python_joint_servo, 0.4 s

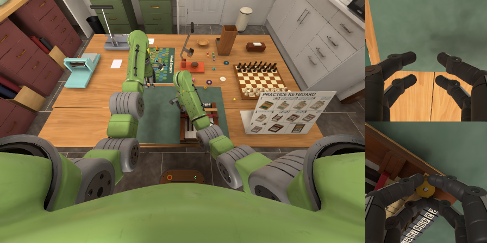R joints -23 24 16 69 126 139 114, 548 -1 883, 1 -1 -100, 82 57 0, 3, tips 19 -9 144, 18 10 144, -18 7 144, -18 -3 145. L joints 0 34 49 23 49 -134 50, 651 199 999, 0 0 -100, -100 0 0, 27, tips 18 22 147, 18 -21 147, -18 -21 147, -18 22 147. Torso joints 744. Base. Head 0 63. Camera 97 4 1571, 45 0 -89, 0 -100 0
right.servo_j([-0.402, 0.412, 0.288, 1.201, 2.192, 2.434, 1.997])
right.gripper.move(0.003)
right.move_thumb(0.019, -0.009, 0.144)
right.move_index(0.018, 0.010, 0.144)
right.move_middle(-0.018, 0.007, 0.144)
right.move_ring(-0.018, -0.003, 0.145)
left.servo_j([-0.004, 0.585, 0.853, 0.407, 0.858, -2.336, 0.873])
left.gripper.move(0.027)
left.move_thumb(0.018, 0.022, 0.147)
left.move_index(0.018, -0.021, 0.147)
left.move_middle(-0.018, -0.021, 0.147)
left.move_ring(-0.018, 0.022, 0.147)
torso.move(0.744)
base.move(0.000, 0.000, 0.000)
head.move(0.000, 1.101)

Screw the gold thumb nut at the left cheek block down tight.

right.servo_j([-0.395, 0.414, 0.288, 1.199, 2.189, 2.430, 1.988])
right.gripper.move(0.008)
right.move_thumb(0.019, -0.013, 0.144)
right.move_index(0.018, 0.012, 0.144)
right.move_middle(-0.018, 0.014, 0.145)
right.move_ring(-0.018, -0.010, 0.146)
left.servo_j([-0.005, 0.589, 0.849, 0.407, 0.857, -2.335, 0.871])
left.move_ring(-0.018, 0.023, 0.146)
base.move(0.000, 0.000, -0.001)
head.move(0.000, 1.098)
